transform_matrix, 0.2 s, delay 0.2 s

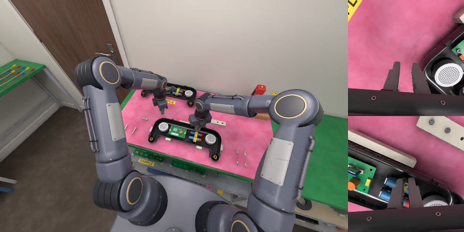R 476 7 59, 0 0 -100, 50 -87 0, 8. L 527 246 77, 0 0 -100, -78 -62 0, 20. Base. Camera 45 22 716, 58 17 -80, 29 -96 0
right matrix: 0.868 0.496 -0.003 0.476 0.496 -0.868 -0.003 0.007 -0.004 0.001 -1.000 0.059; gripper: 0.008
left matrix: 0.623 -0.782 -0.001 0.527 -0.782 -0.623 0.002 0.246 -0.002 -0.001 -1.000 0.077; gripper: 0.020
base: 0.000 0.000 0.000

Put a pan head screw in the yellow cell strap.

right matrix: 0.868 0.497 -0.003 0.476 0.497 -0.868 -0.003 0.008 -0.004 0.001 -1.000 0.055; gripper: 0.023
